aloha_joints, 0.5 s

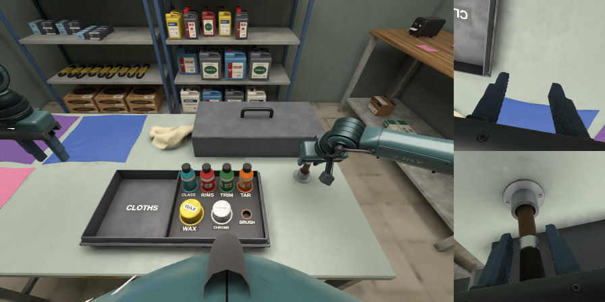R joints 74 55 -92 105 -124 63 -122, 525 -260 76, 43 0 -90, 0 100 0, 39. L joints 93 73 -91 93 90 -91 19, 446 439 186, 0 1 -100, 2 100 1, 48. Torso joints 429. Base. Head 0 45. Camera 111 0 539, 71 0 -71, 0 -100 0
[1.618, 1.281, -1.597, 1.629, 1.579, -1.596, 0.331, 0.43, 1.295, 0.968, -1.604, 1.825, -2.172, 1.100, -2.125, 0.35, 0.429, 0.000, 0.000, 0.000, 0.000, 0.786]

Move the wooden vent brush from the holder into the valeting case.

[1.618, 1.281, -1.597, 1.628, 1.579, -1.596, 0.331, 0.43, 1.291, 0.964, -1.606, 1.817, -2.175, 1.095, -2.126, 0.29, 0.429, 0.000, 0.000, 0.000, -0.001, 0.784]
